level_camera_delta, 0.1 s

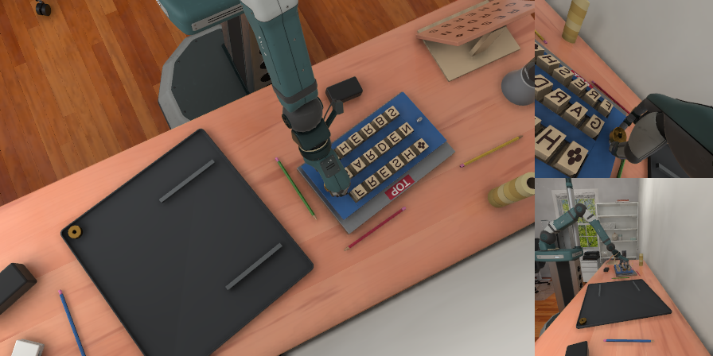R 141 1027 244, 3 100 -2, 52 -3 -85, 14, tips 15 27 124, 15 67 126, 6 45 62. Base. Camera 1849, 0 97 24, 100 0 0

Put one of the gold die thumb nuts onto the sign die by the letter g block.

R499508500500500500486t501511498i502489498m500500500 B500500500
